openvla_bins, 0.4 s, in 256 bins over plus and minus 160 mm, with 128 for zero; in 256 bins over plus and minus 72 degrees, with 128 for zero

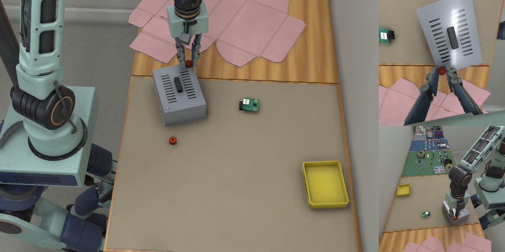R -2 -183 1441, 1 56 83, -98 18 -11, 20. Base. Camera 1176, -1 -57 -82

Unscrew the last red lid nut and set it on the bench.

128 129 130 128 124 122 1 128 128 128
